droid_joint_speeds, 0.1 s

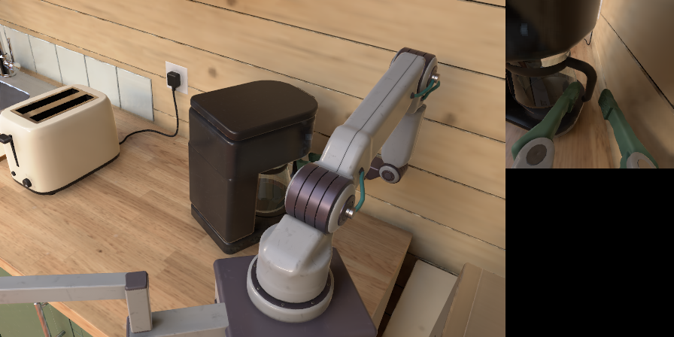R joints 49 66 104 -90 -67 15, 425 -180 134, 74 55 -38, 58 -81 -7, 33. Camera -397 171 718, 79 -21 -57, -21 -98 6

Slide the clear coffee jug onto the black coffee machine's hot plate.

[0.39, -0.29, 0.09, -0.46, -0.10, 0.21, 0.67]
